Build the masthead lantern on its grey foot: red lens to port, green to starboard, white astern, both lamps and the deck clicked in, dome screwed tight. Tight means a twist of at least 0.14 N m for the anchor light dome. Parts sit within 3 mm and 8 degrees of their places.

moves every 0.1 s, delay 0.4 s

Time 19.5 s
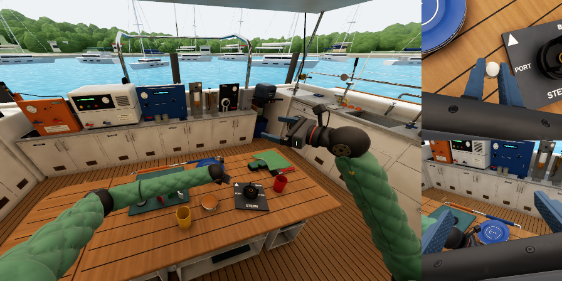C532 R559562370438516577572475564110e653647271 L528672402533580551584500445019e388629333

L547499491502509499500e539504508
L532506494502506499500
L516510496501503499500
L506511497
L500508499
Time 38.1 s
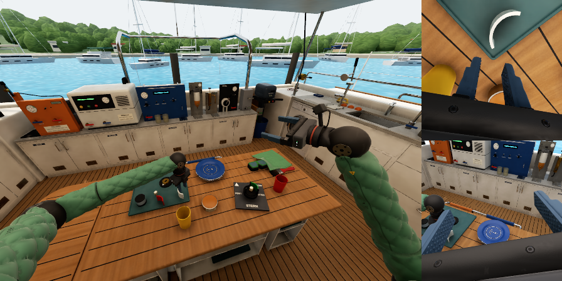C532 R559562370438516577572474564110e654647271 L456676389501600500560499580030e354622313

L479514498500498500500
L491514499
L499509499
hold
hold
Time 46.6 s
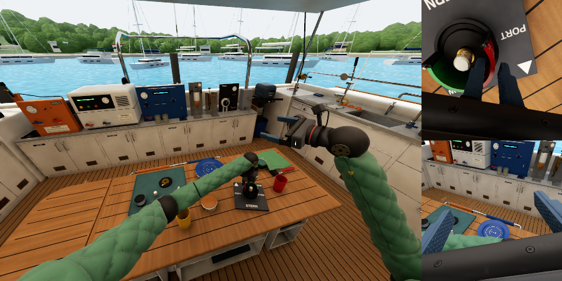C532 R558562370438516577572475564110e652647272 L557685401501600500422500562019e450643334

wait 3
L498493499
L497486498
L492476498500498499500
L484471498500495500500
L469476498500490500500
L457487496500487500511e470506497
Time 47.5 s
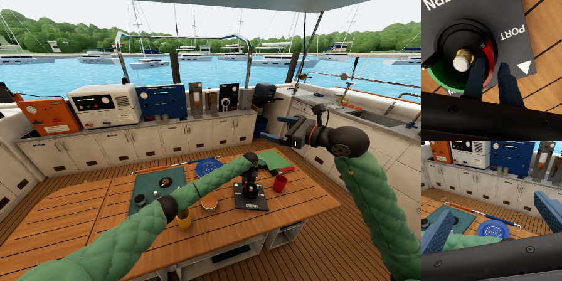C532 R558562370438516577572474564110e652647272 L557684401501600500422500562019e449643334

L444496496500483500500e460511491
L439499496499481500500e458513487
L435501496499480500500e449505490
L435501495499480500500e446499492
L437500496500481501500e444490495
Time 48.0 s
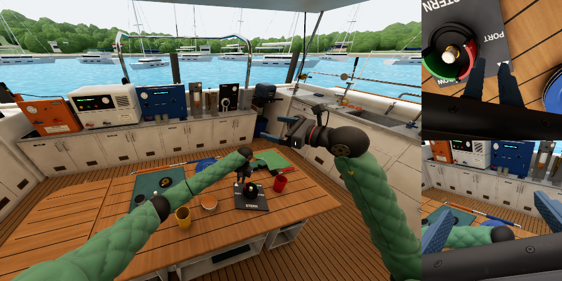C532 R558562370438516577572475564110e652647272 L545674400501600500415501552019e439644334

L436501495500480501500e445492492
L436500496500480500500e450497486
L437501495499481500500e458504479
L436501496499481500500e460504477
L437501495500480500500
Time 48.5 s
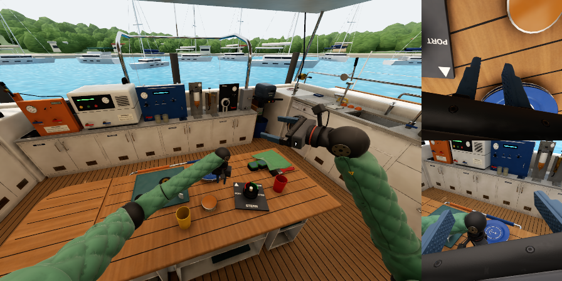C532 R559562370438516577572474564110e653647272 L515675398501600500402501521030e412646329

L436501495500480500500
L436501495500480501500
L439501496499481501500
L445502496500483500500
L456506497500487500500
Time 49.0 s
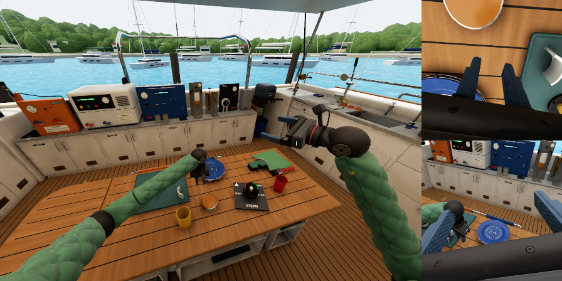C532 R559562370438516577572474564110e653647271 L482676397501600500401501485030e387647318

L468513497500491500500
L483515498500495501500e494500493
L493513499
L498507500500499500500
hold
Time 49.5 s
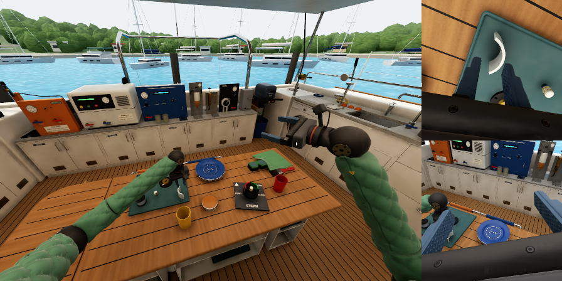C532 R559562371438516577572474564110e654647271 L454677396501600500410501456030e370647304

hold
hold
L499503499
L500509499
L500518498500501500500
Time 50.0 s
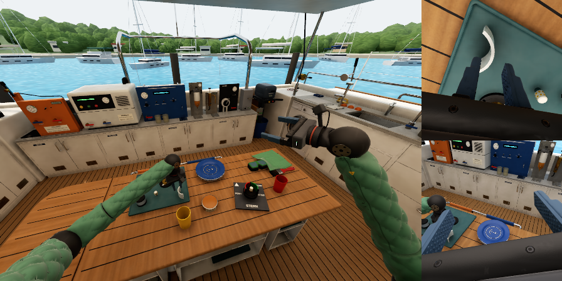C532 R559562371438516577572475564110e653647271 L450683396500600500413500451030e368648301

L500524498
L500522498501501500500
L500514498
L500505499
hold
hold
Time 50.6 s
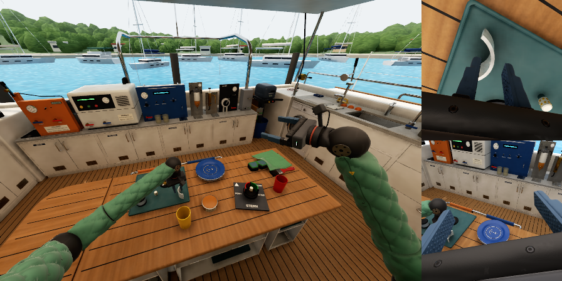C532 R559562371438516577572474564110e653647271 L450690395500600500412500452030e368650300

L499499499500500500470
hold
hold
hold
hold
hold
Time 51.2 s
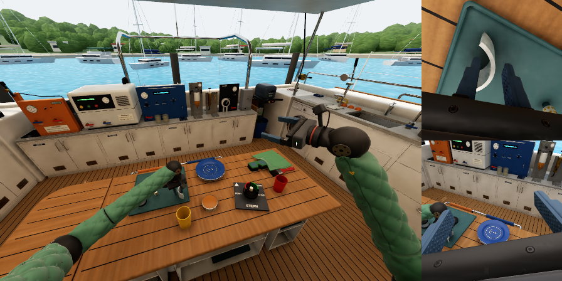C532 R559562371438516577572474564110e653647271 L450694395500600500412500452030e369651299

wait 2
L499493499
L500485499
L500471499
L502461499500499500500
L511460498500497500500e507493517
L523468497500494500500e510490523
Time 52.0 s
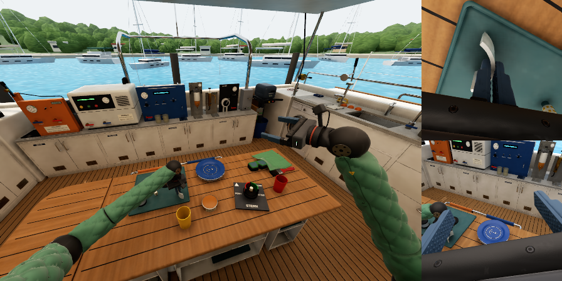C532 R559562371438516577572474564110e654647271 L450693395500600500412500452005e369651299

L540477496500490500500e517489529
L552486495500487500500e523488533
L561491493499485500500e528486536
L562491493500484499500e532488535
L563490493500484499500e536489535
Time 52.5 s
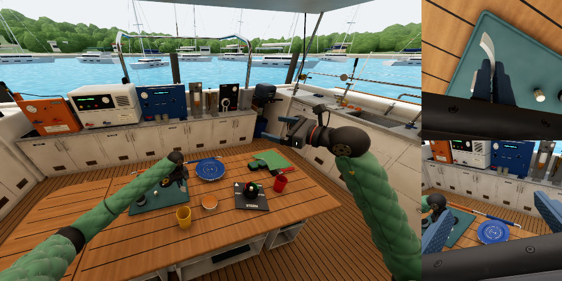C532 R559562371438516577572474564110e654647272 L457676395500600501415500447005e370647304

L563491492500484499500e539488534
L562490493500484500500e543489532
L564490493500483499500e546489531
L564491493500483499500e549491529
L564490493500484499500e554496523
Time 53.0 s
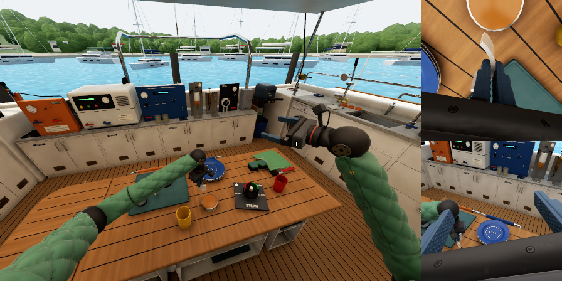C532 R559562371438516577572475564110e653647271 L488672391499600500432500426005e383641321

L563491493500484500500e560504516
L563490493500484500500e563506511
L563490492501484500500e564505509
L562490492501484500500e563502506
L559492493501485500500e561501504
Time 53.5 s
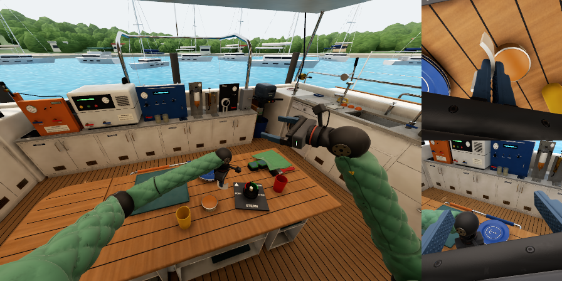C532 R559562370438516577572475564110e653647271 L520668388500600499457499410005e405636335

L556493494500486499500e559499502
L544503495500488499500e547502498
L531514496501491499500e534504495
L515528497501496500500e518508493
L506533498e509509492
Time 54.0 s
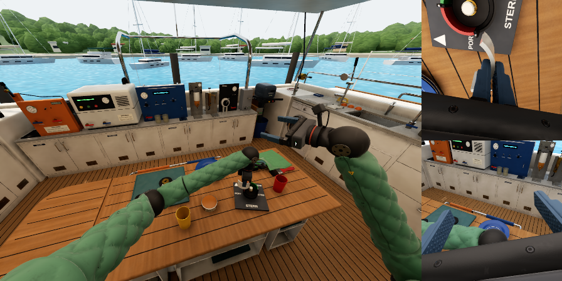C532 R558562370438516577572475564110e652647272 L552664385499600500484499401005e435638339

L500530499e505509493
L499519499e504505496
L499508499
hold
L499498499
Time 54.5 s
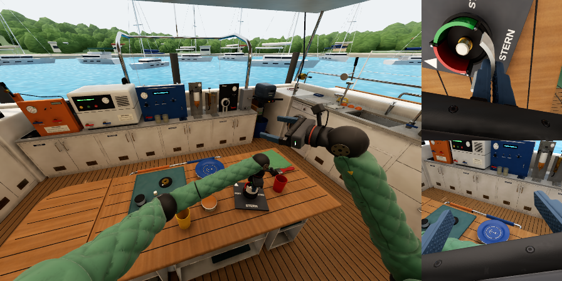C532 R558562370438516577572475564110e652647272 L564676383499600500494499400005e449641336

hold
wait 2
L499500502500499500500
L500503504
L500506505
L500507504
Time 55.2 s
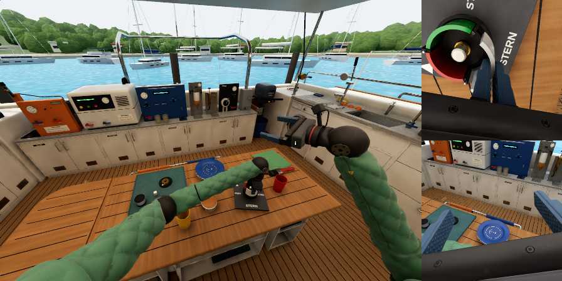C532 R558562370438516577572474564110e652647272 L563680383499600500494500400005e448643334

L499506502
L499505500
L499505499
L499505499
hold
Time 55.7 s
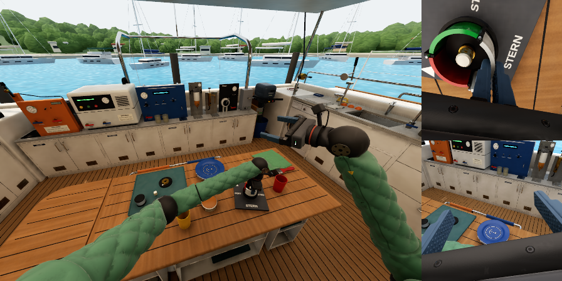C532 R558562370438516577572475564110e652647272 L564683386499600500494499400005e449643334

hold
hold
L499499499500500500514
L499498499
hold
hold
